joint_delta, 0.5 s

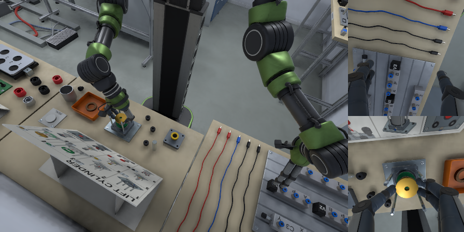R joints -19 4 83 36 -72 109, 471 -22 83, 0 -3 -100, -11 -99 3, 40, tips 0 -28 145, 12 28 146, -12 29 146. L joints 41 32 51 -27 -113 -45, 442 594 139, 0 0 -100, -100 0 0, 126, tips 0 75 145, 12 -74 147, -12 -74 147. Torso joints 845. Base. Camera 807 267 726, -56 -12 -82, -35 93 10

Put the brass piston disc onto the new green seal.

R498503483502512493485t500510497i500492498m500491498 L500500500500500500500 B500500500
